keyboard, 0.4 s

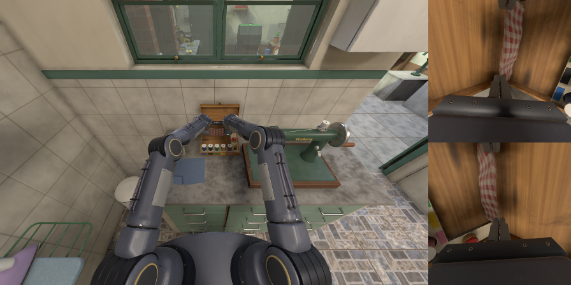R 85 645 744, 0 76 65, 0 -65 76, 2. L -52 646 745, 1 76 65, 0 65 -76, 2. Base. Camera 739, 0 73 69, 100 0 0

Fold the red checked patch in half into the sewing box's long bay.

R> f39 s29 k9 L> f39 s28 k9
